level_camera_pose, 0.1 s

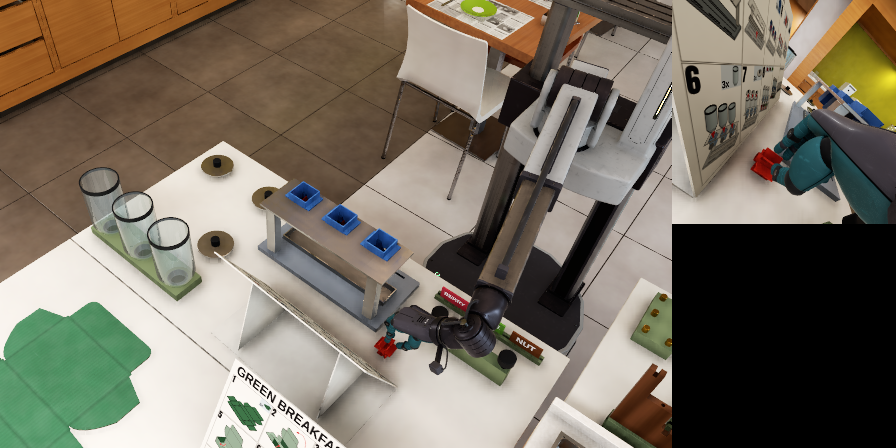R 206 1219 780, -21 96 16, -75 -26 60, 13, tips 15 34 122, 24 62 123, 6 62 123, -8 31 78, -18 32 70. Base. Camera 2067, 4 73 68, 100 -6 0
R551805445479596516425474560013t500500500i500500500m500500500r500500500l500500500 B500500500

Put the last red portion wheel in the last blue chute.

R551805445479596516424474560013t500499500m500500501r500500499l500500501
